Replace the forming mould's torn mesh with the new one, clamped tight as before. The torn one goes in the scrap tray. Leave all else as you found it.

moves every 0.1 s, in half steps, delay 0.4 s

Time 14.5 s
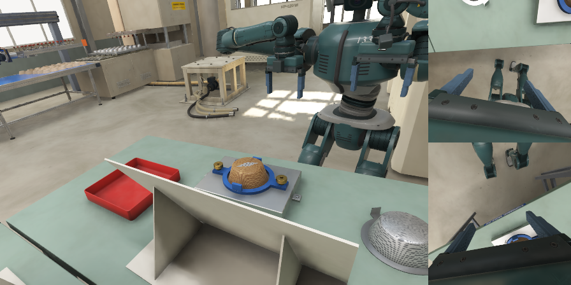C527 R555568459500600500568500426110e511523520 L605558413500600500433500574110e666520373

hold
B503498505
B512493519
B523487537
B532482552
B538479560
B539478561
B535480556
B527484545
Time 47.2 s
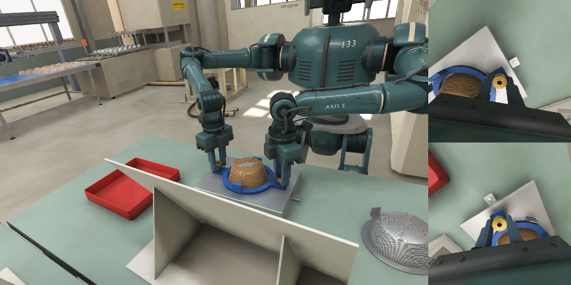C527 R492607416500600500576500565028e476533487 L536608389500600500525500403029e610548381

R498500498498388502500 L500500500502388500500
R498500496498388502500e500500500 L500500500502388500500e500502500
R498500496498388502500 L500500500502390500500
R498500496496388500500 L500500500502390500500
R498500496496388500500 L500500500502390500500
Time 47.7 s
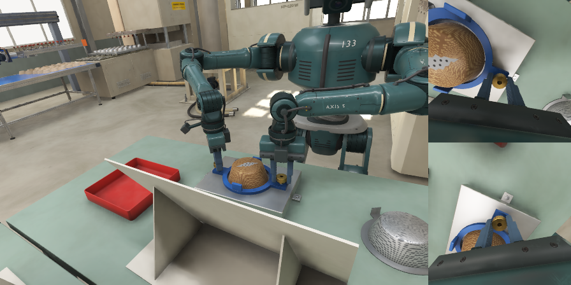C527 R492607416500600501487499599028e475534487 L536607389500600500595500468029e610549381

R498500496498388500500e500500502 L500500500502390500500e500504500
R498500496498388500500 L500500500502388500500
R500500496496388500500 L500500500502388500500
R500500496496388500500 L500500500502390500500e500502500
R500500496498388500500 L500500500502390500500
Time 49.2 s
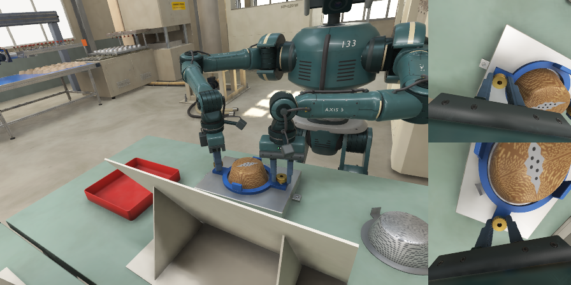C527 R492607416500600501522501403028e475536488 L536607389501600500403501523029e610554382

R500496500498434500500 L498498500500436500500
hold
R500500500 L500500500500496500500
hold
hold
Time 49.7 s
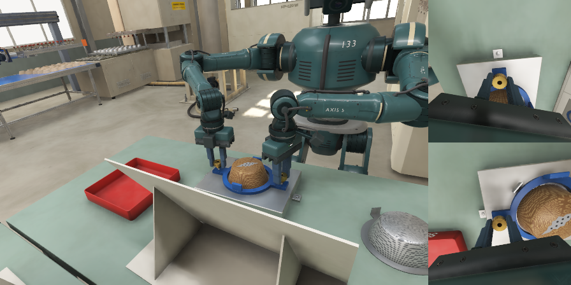C527 R492606416500600500595500468028e475536488 L536606389500600500430500429029e610556382

R500490500500508500500 L500490500500510500500
R498482498500520500500 L498480496500522500500
R489480483500542500500 L491480481500542500500
R476486466502562500500 L483486463500560500500
R465494450502578500500 L474494446500578500500
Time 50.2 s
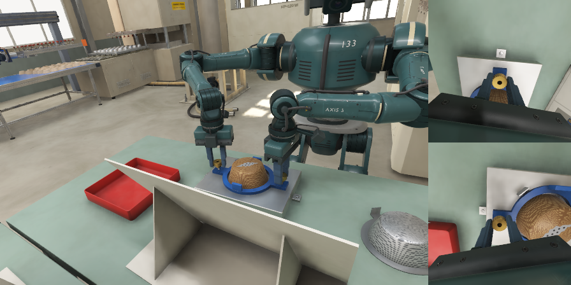C527 R492606416500600500598500478028e475536488 L536606389500600500438500422029e610557382

R462504443500588500500 L468502438498588502500e471476514
R467518452500590500500 L474516446498592502500e471486516
R476528466500586500500 L481528463498588502500e475502516
R487532483500572500500 L489534481498572502500e485512511
R496534496498552500500 L496532494498554502500e496512504
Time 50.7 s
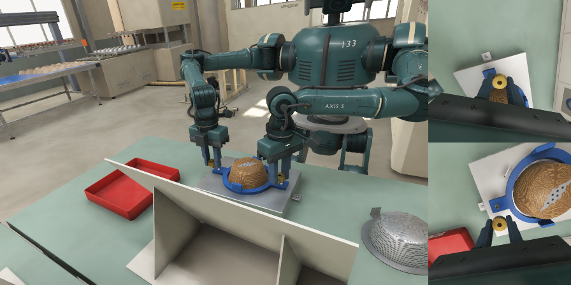C527 R488602411500600500583500444028e477535483 L533602383500600501414501450029e607553384

R500526500498528500500 L500526500498530500500e500508502
R500518500500512500513 L502518500500510500513
L500508500500502500500
L500502500
hold
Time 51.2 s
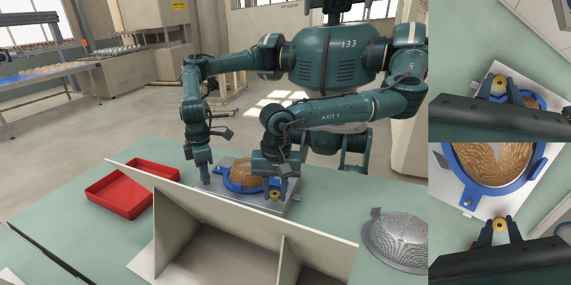C527 R482609401500600500518500402028e479539475 L528609373500600500404500527029e602553387

R500498500 L500498500
R500490500 L500488500
R500476500498502500500 L500472500502504500500
R502454500492516497500 L500448502504526506500
R506442502486534495500 L500434506503550510496
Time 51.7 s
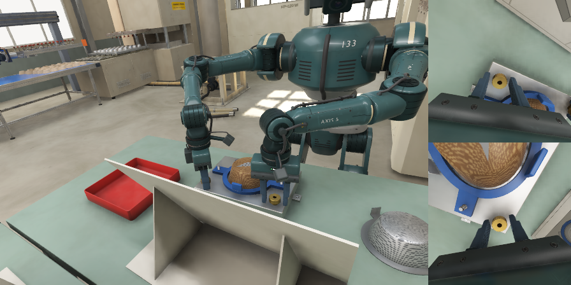C527 R482612401500600500513500401041e480540475 L528612373500600500405500532042e602553387

R517452517481552491500e480476557 L496440526503568516500
R532472534477564484497 L495458550503580520494
R541488547475568478500 L491478574500584522500e529506484
R546498553476570476500 L490494590498586524493e525512488
R548504557478568472500 L492500594496584526500
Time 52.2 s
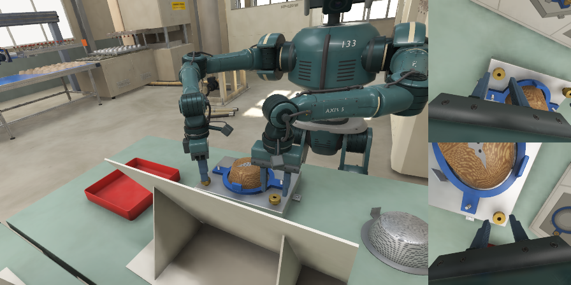C527 R482603401501600494500494400041e478536479 L528602373496600502413495549038e604549385

R548504557480566469497 L492500594494582528494
R548502557480564465500 L489500595490582529500
R548502557481562463500 L490502594488580531495
R544504553483556463500 L492508584486572529500
R539508545486548465500 L495516568488560525500e504518502
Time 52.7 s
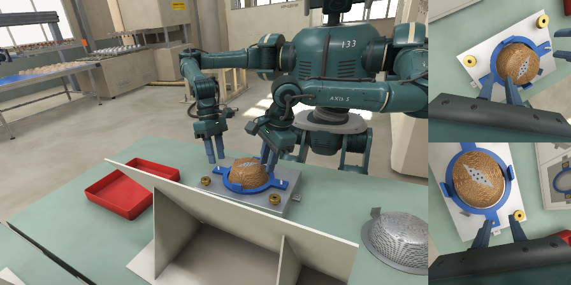C527 R493599414508595468439479423038e473536504 L525596393479597512476483596025e611552381

R524516528492530477500 L495524540493534516500
R509522511 L497526512
R502516502500502498500 L500518500500502500500
hold
L500502500
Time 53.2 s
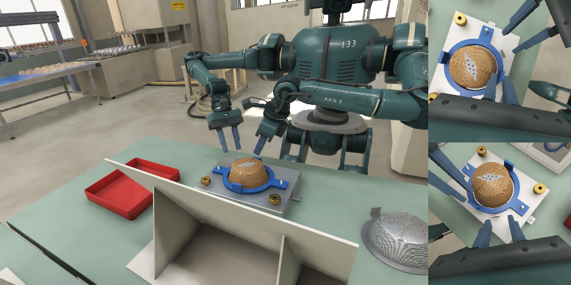C527 R506600428514583446405496470035e475542529 L523597417465591521547498588014e612558381

hold
hold
hold
R503508492 L498506500
R507516484 L498516498
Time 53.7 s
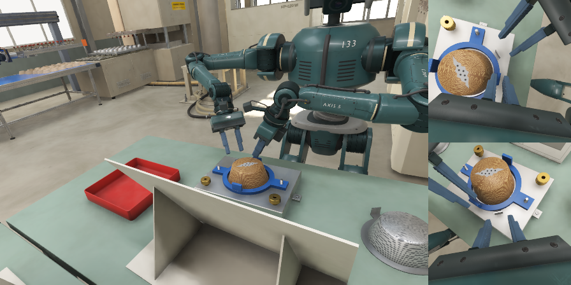C527 R507603430514582444403500475035e476543531 L523601418464591522551500586014e613560382

R507522480 L498524498
R505524480 L498526498
R503524484 L498524500
R503518488 L500520500
R502510494
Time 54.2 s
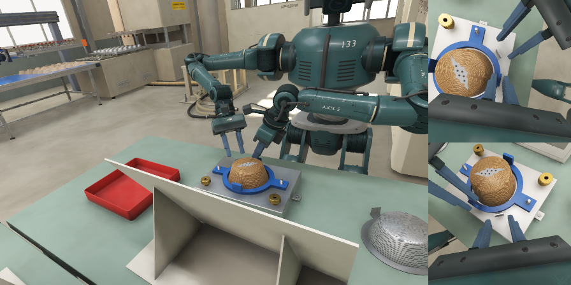C527 R508605428514582444403500475035e475543528 L522604418464591522551499586014e613561382

L500506498
hold
R500500500500500500464 L500504498498498500486
hold
L498500500500500500500
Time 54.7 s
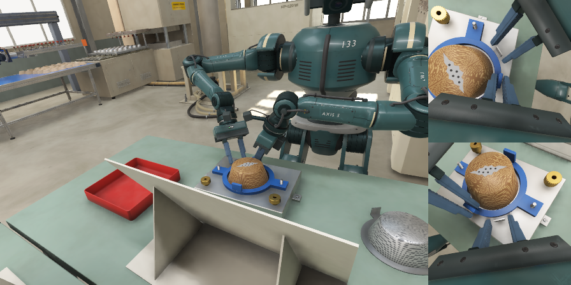C527 R509610424514582444403500475035e474544523 L522608418464591522551500586013e613563383

hold
R500500500
L500500500
hold
L500498500
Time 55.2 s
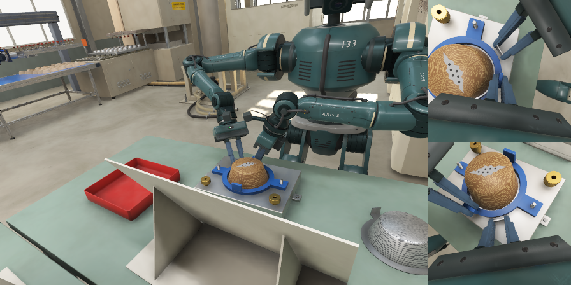C527 R509610424514582444403500475021e474544523 L522608418464591521551500586007e613563383

L500496500
L500492500
L500490500
L500486500
L500484500
L500484500
L500482500
L500486500
hold
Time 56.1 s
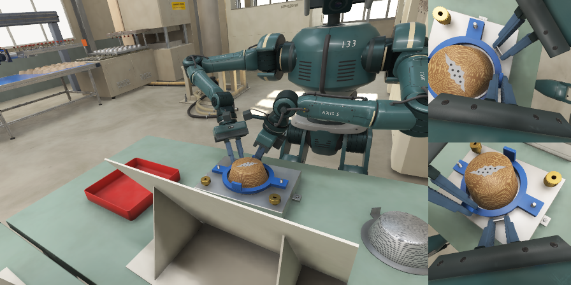C527 R509610424514582444403500475021e474544523 L522607418464591522551499586007e613563382

hold
L500488500498500502500
L502474500
L502452498
L503434492
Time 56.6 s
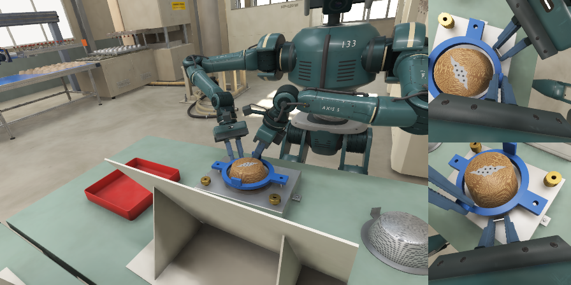C527 R509610424514582444403500475021e474544523 L522603418464591522551499586007e613561382

L514426475
L525428452
L533436434e540464477
L535444426
L537448424498502500500
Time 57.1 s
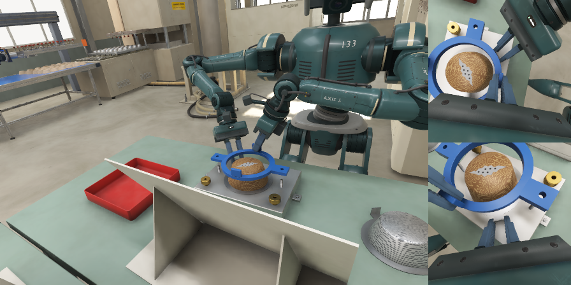C527 R509610424514582444403500475021e474544523 L522594417464591521551500586007e612557381

R500498500 L537448424
R500488500 L537448424
R500472500 L537448422498498502500
R502450500 L537448422
R500432500e501478510 L537448424e517486493
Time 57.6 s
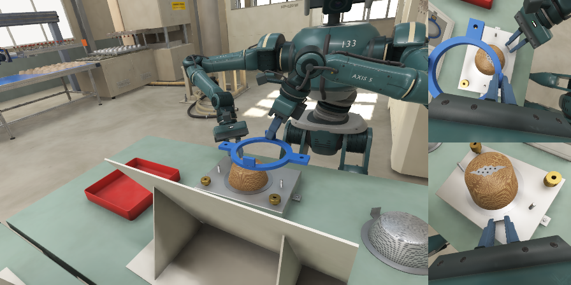C527 R509610424514582444403500475021e474544523 L530578402464591521551500586007e622548376

R484424499504508498500e503472508 L537448424e524466496
R468430498508520497500 L537450424
R450458495512532497500 L535452430
R438488492514540497500 L530458440
R431504489514544497500 L521470455
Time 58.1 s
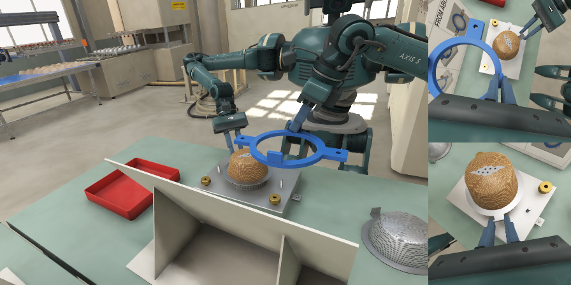C527 R508600424514582444403500475021e474541524 L541563379464591521551500586007e630543373

R428506491512544499500 L512480473
R430506491510546501500
R430506491510546501500 L500496498
R430506493508546503500
R430504493504546504500
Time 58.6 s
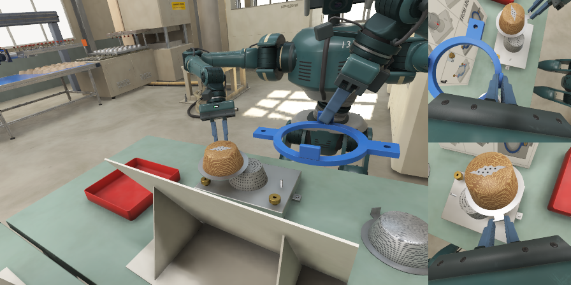C527 R494591423501588452400504506021e474538522 L550552362464591522551500586007e634535372

R430504493502546504500
R430504491502546504500
R430504491499548508500e500488468
R430502493497546510500e500490468
R430500493495546510500
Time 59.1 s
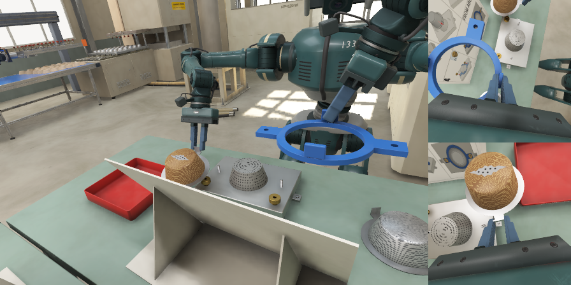C527 R475592421481591463412501548021e473537515 L551551360464591521551500586007e634534373

R432504493495546510500
R432504491493544512500
R432508491491542511500
R440524494489538511500
R452540495491530511500
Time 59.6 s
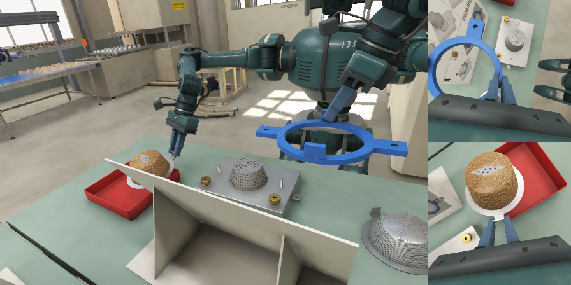C527 R456593419461589475441497581021e473535507 L551551360464591521551500586007e633534373

R472540496495518508500
R490532499
R498516502
hold
R502500500
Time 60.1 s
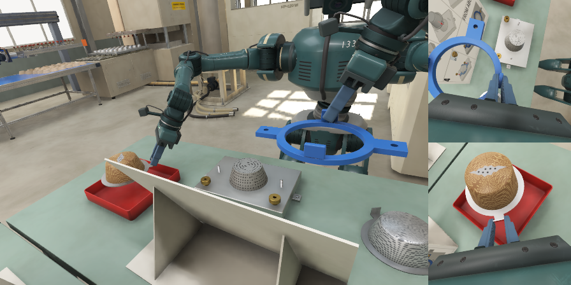C527 R439599417445583486475500597021e473538498 L551551360464591521551500586007e634534373

R502500500
hold
hold
hold
R500500502
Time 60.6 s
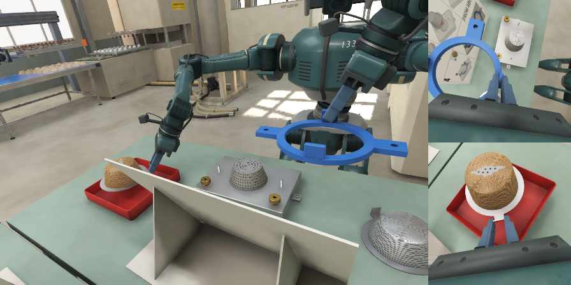C527 R438603417444582487478500598021e473540497 L551551360464591521551500586007e634534373

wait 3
R500508502
R500518502
R500534502
R500546500
R500546500
R500538500e501508490
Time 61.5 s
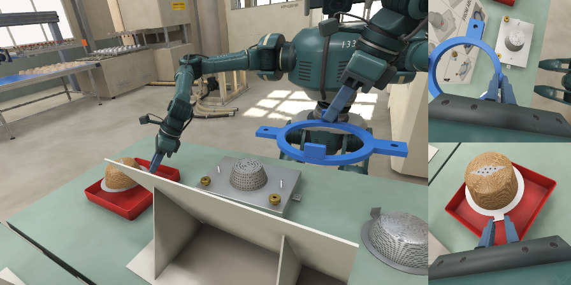C527 R438605417444582488478500598021e473540497 L551551360464591521551500586007e634534373

R502528500
R500516500500500500511
R500508500
hold
hold
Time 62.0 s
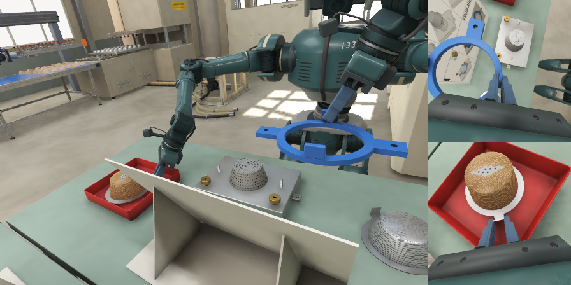C527 R438616417444582487478500597021e473544495 L551551360464591521551500586007e633534373

R500500500
R500488500
R500472500
R502446500500494498500
R502424500502488496500
R506408498504478494500
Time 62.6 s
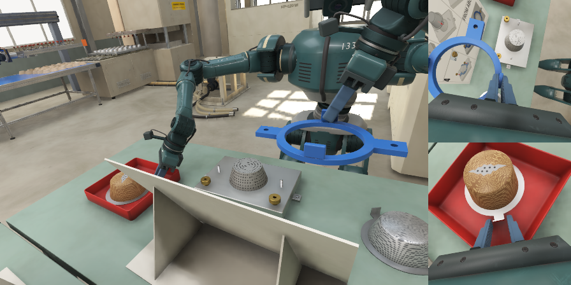C527 R438617417444582488478500597032e474545494 L551551360464591521551500586007e633535373

R516408495507470492500
R549436483507468492500e499470514
R582468474505470492500e502476498
R598490469502472494500
R602500469502476494500
